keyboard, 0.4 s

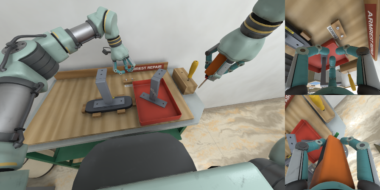R 265 217 310, 4 96 28, 49 23 -84, 41, tips 0 -28 145, 28 16 146, -23 12 146. L -89 331 473, 21 98 1, -12 2 99, 19, tips 0 18 132, 15 -9 132, -15 -9 133. Base. Head -8 48. Camera 1316, 0 75 67, 100 0 0

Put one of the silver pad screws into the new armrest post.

R> x15 L> a14 f47 w23 k4 q13 l5 x1
